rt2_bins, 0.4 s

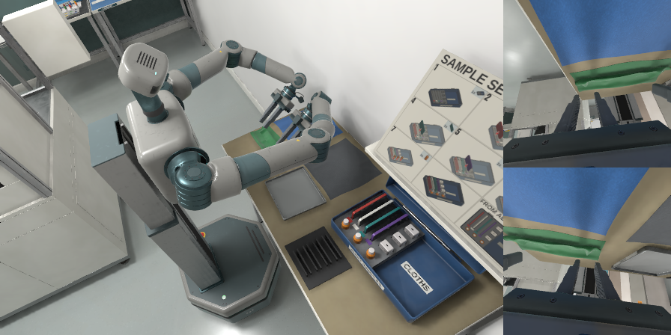R 470 75 57, -80 0 -60, 0 -100 0, 36. L 468 261 58, -80 -1 -60, 1 -100 0, 36. Base. Camera 135 -803 1078, 12 63 -77, 90 -40 -18

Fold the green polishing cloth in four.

0 140 125 152 130 106 128 183 140 131 151 129 105 128 183 128 128 128
